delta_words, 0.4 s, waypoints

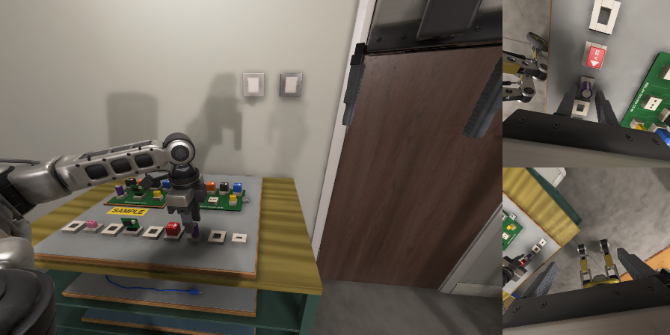R 188 36 219, 0 100 0, 83 0 -55, 110. L -157 330 363, 0 100 0, 9 0 100, 35. Base. Camera 404, 0 42 91, 100 0 0

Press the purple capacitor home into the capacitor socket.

R right 0 L down 20 tipaway 0 B500500500
